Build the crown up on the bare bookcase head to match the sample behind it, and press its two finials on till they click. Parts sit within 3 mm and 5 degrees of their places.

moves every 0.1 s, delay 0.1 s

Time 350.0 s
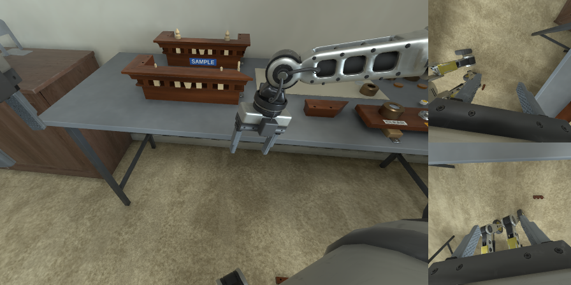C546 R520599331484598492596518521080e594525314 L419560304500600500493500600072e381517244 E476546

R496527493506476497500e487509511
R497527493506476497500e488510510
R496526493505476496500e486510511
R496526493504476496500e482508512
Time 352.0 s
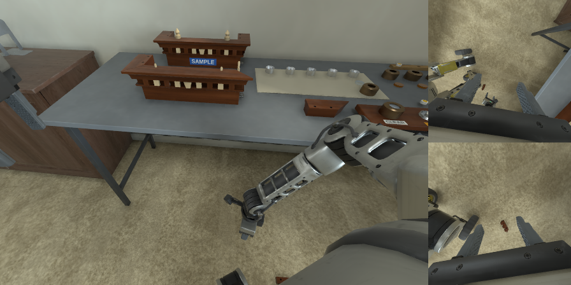C546 R531690313500600500529500596066e570575315 L419559304500600500493500600072e381517244 E476546

R539539493500493500500
R537538492500493501500e503522479
R538535489500494500500
R540531486501494500500
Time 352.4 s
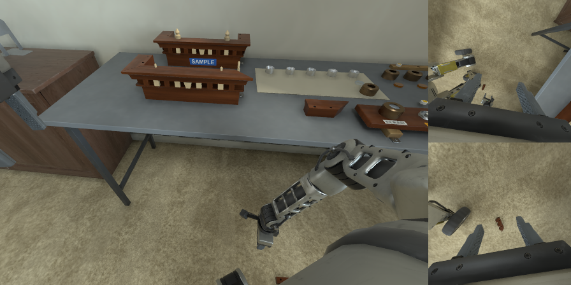C546 R548707309500600499519501598066e571585306 L419560304500600500493500600072e381517244 E476546

R540524482501494500500
R542518477500495500500
R542513473500496500500
R541510470500496500500
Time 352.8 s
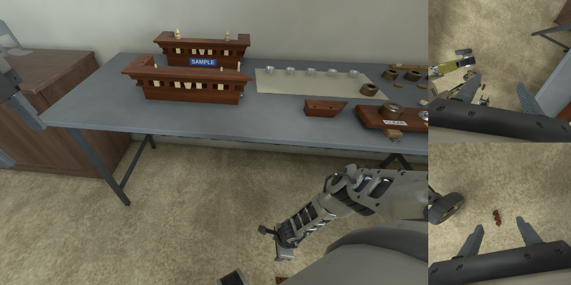C546 R565717300500600500510500599066e576591296 L419560304500600500493500600072e381518244 E476546

R538508472500496500500
R533507476500497500500
R524505482501498500500
R514503489
